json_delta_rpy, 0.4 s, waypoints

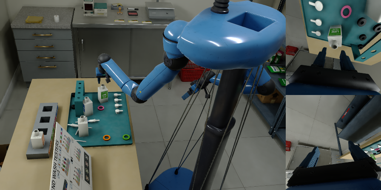R 211 -215 129, 52 0 -85, 0 100 0, 94. L 656 135 173, 33 -24 -91, 58 82 0, 45. Base. Camera -500 1137 1160, 51 -63 -58, -74 -67 7

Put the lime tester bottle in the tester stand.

{"right": {"position": {"x": 0.1, "y": 0.1, "z": 0.0}}, "left": {"position": {"x": 10.1, "y": -3.8, "z": -43.0}, "rotation": {"roll": -0.4, "pitch": -0.2, "yaw": 0.0}}, "base": {"forward": 0.0, "left": 0.1, "turn_left": 0.0}}
